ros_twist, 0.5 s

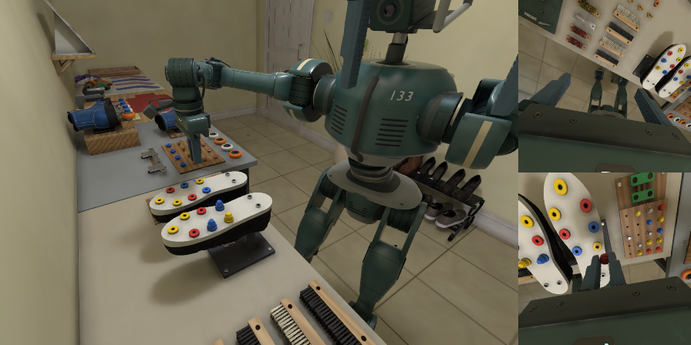R 409 -311 220, 0 1 -100, -26 -96 0, 15. L 470 151 481, 0 0 -100, 0 -100 0, 110. Base. Camera 728 203 527, -63 -58 -52, -68 74 1

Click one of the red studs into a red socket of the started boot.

right_twist: {linear: {x: 0.121, y: 0.180, z: -0.020}, angular: {x: 0.00, y: 0.00, z: 0.00}}
right_gripper: {position: 0.000}
left_twist: {linear: {x: 0.000, y: 0.000, z: 0.000}, angular: {x: 0.00, y: 0.00, z: 0.00}}
left_gripper: {position: 0.110}
cmd_vel: {linear: {x: 0.000, y: 0.000}, angular: {z: 0.000}}
